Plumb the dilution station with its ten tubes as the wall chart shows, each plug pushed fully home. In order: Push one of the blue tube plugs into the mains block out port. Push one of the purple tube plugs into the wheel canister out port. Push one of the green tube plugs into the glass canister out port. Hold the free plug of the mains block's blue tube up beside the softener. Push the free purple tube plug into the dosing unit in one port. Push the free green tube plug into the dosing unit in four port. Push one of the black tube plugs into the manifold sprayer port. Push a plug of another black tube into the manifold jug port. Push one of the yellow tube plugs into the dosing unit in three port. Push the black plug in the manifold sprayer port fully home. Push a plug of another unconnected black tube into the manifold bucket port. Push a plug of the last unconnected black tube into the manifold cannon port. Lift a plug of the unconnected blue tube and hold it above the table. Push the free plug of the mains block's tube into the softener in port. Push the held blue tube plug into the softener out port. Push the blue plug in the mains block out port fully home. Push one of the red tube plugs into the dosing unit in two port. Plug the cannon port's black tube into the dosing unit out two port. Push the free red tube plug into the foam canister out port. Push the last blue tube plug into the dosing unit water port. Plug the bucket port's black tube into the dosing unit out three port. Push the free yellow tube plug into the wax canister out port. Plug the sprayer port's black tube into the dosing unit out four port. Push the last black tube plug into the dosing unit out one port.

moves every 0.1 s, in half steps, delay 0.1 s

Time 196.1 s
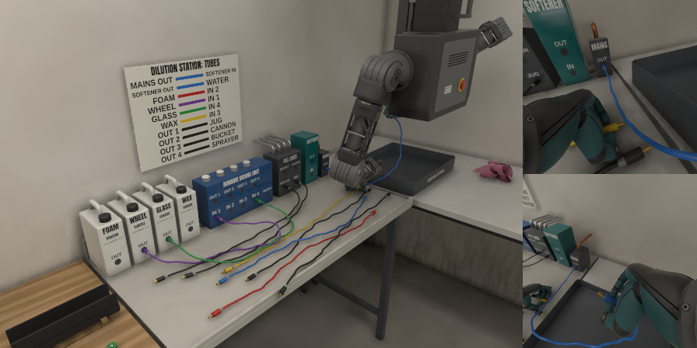C523 R657628718485589456425519564002t520536606i518559608m506546563r490544556e746529687 L606699661528591530573500432010t518471605i518436607m507456574r490460566e569627553

hold
Lt499497501i500504501
Li500504501
Lt499500501i500504501
Lt500495497i501505497m500500499r500500499
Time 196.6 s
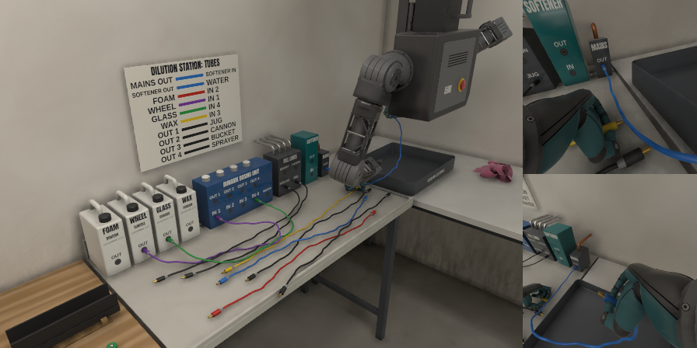C523 R657628718485589456425519564002t520536606i518559608m506546563r490544556e746529687 L606699661528591530573500432004t518467606i518441607m507456574r490460566e569627554

Lt501487493i503512493m500500497r500500497
L499512492t502480489i504517489
L486504483i502516490m500500497r500500497
L473494471t501481490i501518489m500500497r500500497
L470474467m500500497
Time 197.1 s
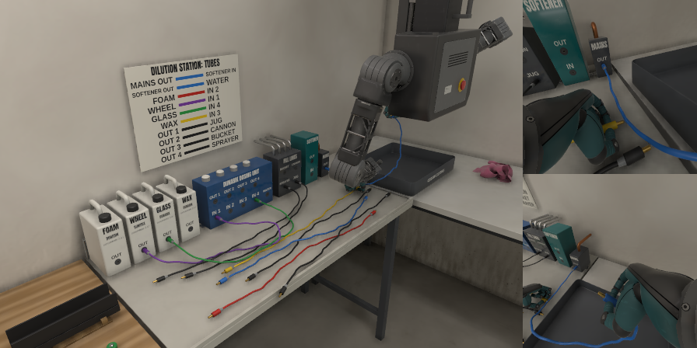C523 R658628719485589456425519564002t520536606i518559608m506546563r490544556e746529687 L606699660528591530573500432001t519465604i519442606m507456571r490460563e569627553

L475454477500498500500t502483491i503516491m500500497r500500497
L476442485500490498500t501487493i502513493m500500497r500499497e475488473
L468438481500480496500t501492496i502509496m500500497e481488472
L457436475499470492500i501508496m500500497r500499497e488490467
L452436471499464490500t502490495i500510494m500500497r500499498e494490462
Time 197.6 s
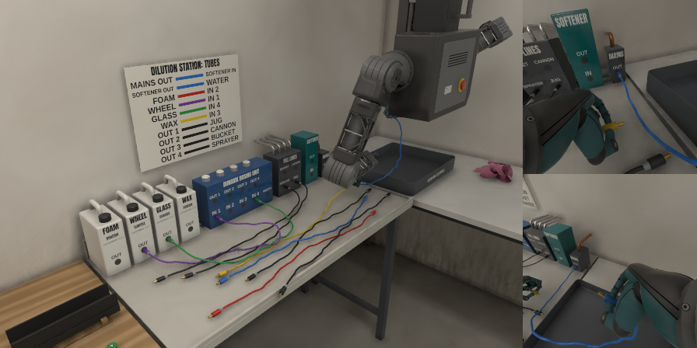C523 R658628718485589456425519564002t520536606i518559608m506546563r490544556e746529687 L598687654527591531578499438001t518465606i521442607m507456566r490459558e562624544

L448434470499462492500t502488494i501512493m500499498e496492464
L448434470499462492500t503485492i502514491r500498499e496492468
L448434470499462492500t503483491i501516490e497492472
L448436470499462490500t504482489i501517488e499492476
L450440471499462490500t503481488e502494480
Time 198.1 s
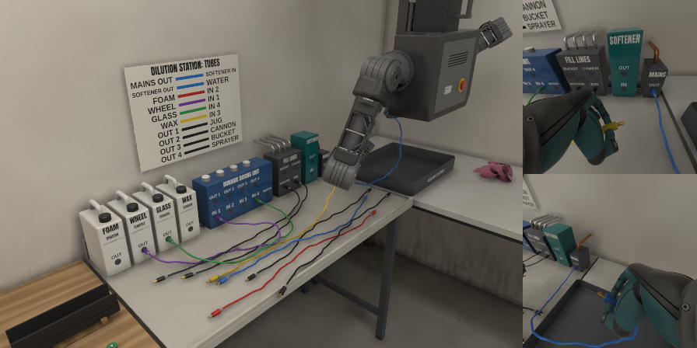C523 R658628718485589456425519564002t520536606i518559608m506546563r490544556e746529687 L584670646522589539594491467001t518465605i518443607m507455563r490457556e561621535

L449448472499462492500e502496484
L449460472499462492500t502481489
L448474470499462492500
L450486469499462490500t502483490i503516489
L450494469499462490500t502487494i503513493m500500499
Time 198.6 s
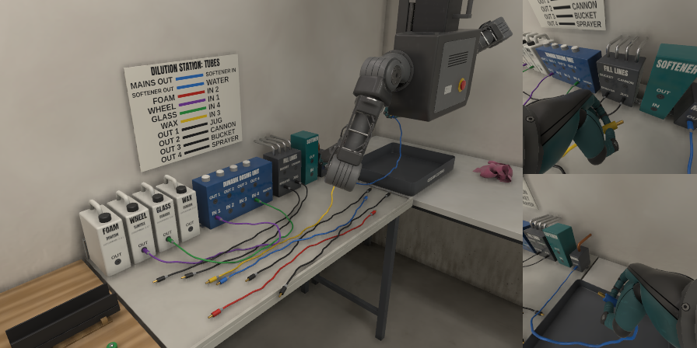C523 R658628718485589456425519564002t520536606i518559608m506546563r490544556e746529687 L570657639515588546598482501001t519465605i519443607m507455563r490457555e562620530

L449498472499462492500t501492496i501509495r500499499e505500491
L449500472497462492500t501493497i501508496e504500496
L449500472497462490500t501492496e508500495
L450500469499462490500r500501501e509502495
L446502468499464492500e507500493
